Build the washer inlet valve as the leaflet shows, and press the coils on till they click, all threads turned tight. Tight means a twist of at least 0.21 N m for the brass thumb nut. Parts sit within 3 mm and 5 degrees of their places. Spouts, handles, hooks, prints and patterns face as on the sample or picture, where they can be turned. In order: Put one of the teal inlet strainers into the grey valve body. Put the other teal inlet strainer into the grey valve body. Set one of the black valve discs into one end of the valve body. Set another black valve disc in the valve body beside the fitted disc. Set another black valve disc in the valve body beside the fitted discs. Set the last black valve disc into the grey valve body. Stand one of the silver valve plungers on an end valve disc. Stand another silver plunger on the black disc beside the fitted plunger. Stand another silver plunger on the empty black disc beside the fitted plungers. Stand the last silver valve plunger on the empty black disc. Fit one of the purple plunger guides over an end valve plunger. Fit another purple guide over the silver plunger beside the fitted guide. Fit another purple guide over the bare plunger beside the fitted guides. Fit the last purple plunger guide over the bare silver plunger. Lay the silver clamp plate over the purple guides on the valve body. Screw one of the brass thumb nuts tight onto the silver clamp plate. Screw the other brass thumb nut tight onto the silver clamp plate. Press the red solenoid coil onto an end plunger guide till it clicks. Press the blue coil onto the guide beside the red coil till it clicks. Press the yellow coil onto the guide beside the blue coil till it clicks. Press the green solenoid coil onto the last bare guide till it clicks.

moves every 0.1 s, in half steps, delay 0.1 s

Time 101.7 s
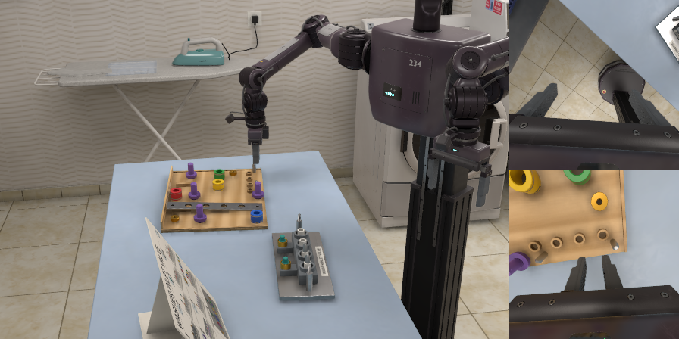C524 R493735782500600500504500600024e549630813 L605669580500600500433500574110e673580607

R496510528e500502500
R501504510e498496500
Re500500500
hold
hold
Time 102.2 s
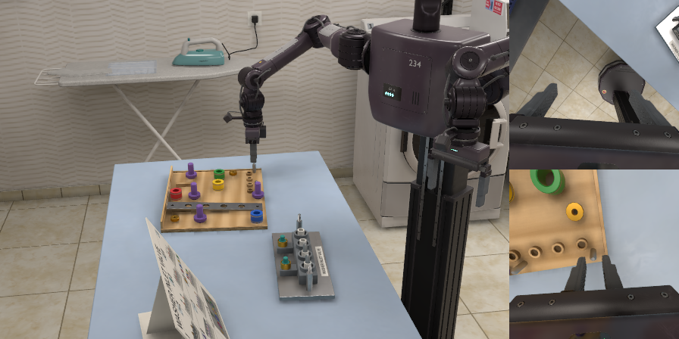C524 R492737787500600500504500600024e550630813 L605669580500600500433500574110e673580607

R502506498
R502514496
R502522498
R504524500
R504522500
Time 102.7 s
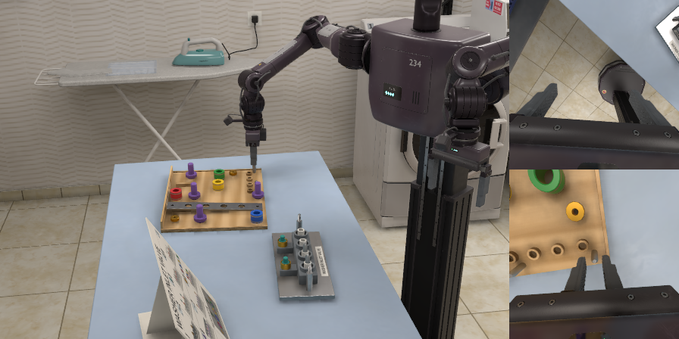C524 R492741786500600500504500600024e547631813 L605669580500600500433500574110e673580607

R502516500
R502508500
hold
hold
R502498500500500500484
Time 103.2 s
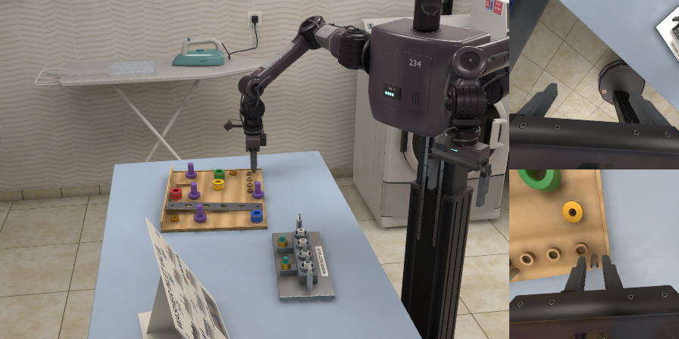C524 R492744786500600500504500600024e546631812 L605669580500600500433500574110e673580607

hold
hold
hold
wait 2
R504496500
R504484498
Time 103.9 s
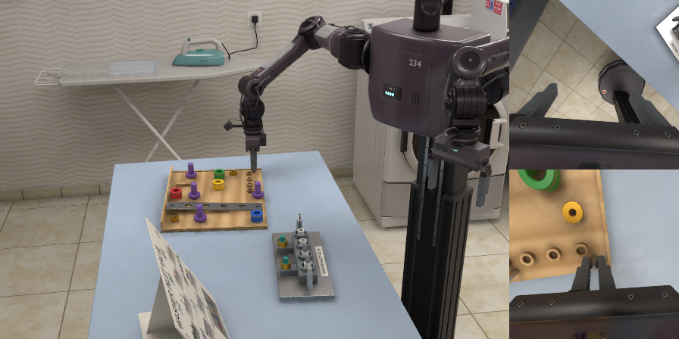C524 R492744786500600500504500600011e546631812 L605669580500600500433500574110e673580607

R504472492500500500497
R510468471500500500497e512500505
R515468447500500500497e502508500
R521470423500500500497
R524472407500500500497
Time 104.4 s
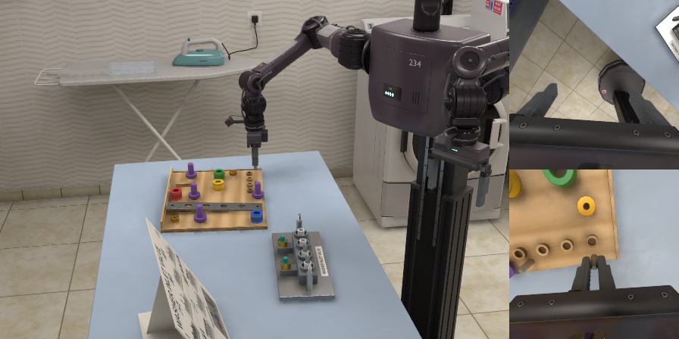C524 R494737778500600500505500600011e547631813 L605669581500600500433500574110e673580607

R526474401500500500504
R528476401e457504483
R526478401e447508477
R526478401
R526480401
